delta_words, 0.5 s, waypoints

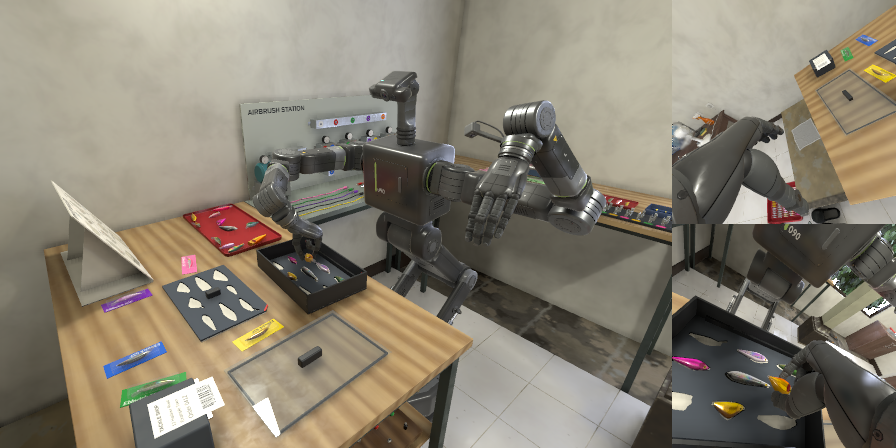R -83 525 951, 0 100 1, 93 0 38, 9, tips 15 29 124, 15 63 126, 7 44 67, -10 41 60, -22 40 54. L 294 296 650, 0 100 0, 66 0 76, 96, tips 15 12 123, 21 -106 124, 4 -106 125, -13 -107 122, -28 -104 102. Base. Camera 625, 0 41 91, 100 0 0

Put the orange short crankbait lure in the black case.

R right 62 down 14 near 51 ccw 13 close 9t500504499i501495499m500500500r500500500l501500500 L away 1 tipaway 0 B500500500
